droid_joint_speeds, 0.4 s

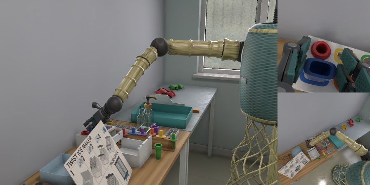R joints 96 18 49 73 53 66 116, 1005 -194 948, 58 -49 -65, -64 -77 1, 54. Torso joints 788. Camera 908 1301 1545, -12 -96 -27, -99 12 -1

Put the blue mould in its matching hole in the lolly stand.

[-0.10, -0.04, -0.02, -0.09, -0.05, -0.05, 0.05, 0.56, 0.000]
